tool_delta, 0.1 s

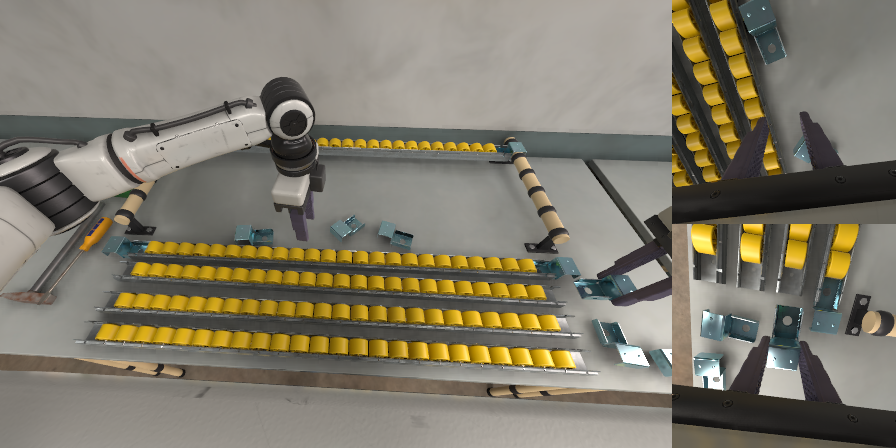R 519 464 188, 0 100 1, 5 -1 100, 40. L -64 451 322, 0 100 0, 16 0 99, 46. Base. Head 3 54. Camera 526, 0 81 58, 100 0 0

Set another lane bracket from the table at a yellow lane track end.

R506496520500500510490 L446513501500500505500 B500500500 E501500
